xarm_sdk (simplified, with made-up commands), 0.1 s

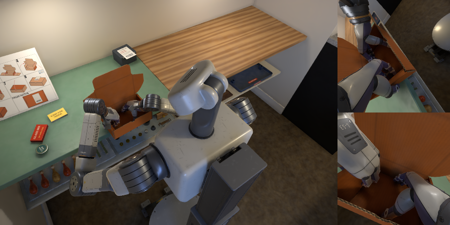R 518 47 869, 5 35 -94, 100 3 7, 95, tips 16 -9 124, 21 101 125, 4 102 125, -12 102 122, -27 101 104. L 510 166 884, 19 29 -94, -8 96 28, 26, tips 15 -32 124, 21 -73 126, 4 -73 126, -13 -68 123, -27 -65 110. Base. Camera -243 343 1873, 51 -38 -77, -57 -82 3
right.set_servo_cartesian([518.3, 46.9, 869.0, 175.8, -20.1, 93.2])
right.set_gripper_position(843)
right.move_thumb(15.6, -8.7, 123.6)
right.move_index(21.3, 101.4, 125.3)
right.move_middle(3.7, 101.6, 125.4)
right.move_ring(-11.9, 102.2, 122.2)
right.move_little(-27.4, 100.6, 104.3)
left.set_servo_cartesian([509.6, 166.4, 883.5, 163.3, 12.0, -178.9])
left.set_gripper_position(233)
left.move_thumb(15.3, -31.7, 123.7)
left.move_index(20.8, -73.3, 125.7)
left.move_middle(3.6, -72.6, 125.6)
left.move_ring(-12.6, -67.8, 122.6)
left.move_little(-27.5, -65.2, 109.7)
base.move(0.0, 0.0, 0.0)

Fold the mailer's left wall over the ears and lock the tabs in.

right.set_servo_cartesian([517.9, 46.9, 852.0, 177.5, -20.1, 92.6])
right.set_gripper_position(709)
right.move_thumb(12.3, -3.9, 124.5)
right.move_middle(3.7, 101.4, 125.4)
right.move_ring(-15.3, 95.4, 124.3)
right.move_little(-27.7, 101.9, 104.0)
left.set_servo_cartesian([511.8, 171.8, 882.8, 162.2, 12.2, -178.7])
left.set_gripper_position(105)
left.move_thumb(15.3, -34.3, 122.5)
left.move_index(20.4, -66.0, 124.1)
left.move_middle(3.9, -68.4, 124.4)
left.move_ring(-12.4, -63.6, 121.6)
left.move_little(-27.4, -66.6, 109.6)
base.move(-0.1, 0.0, 0.0)
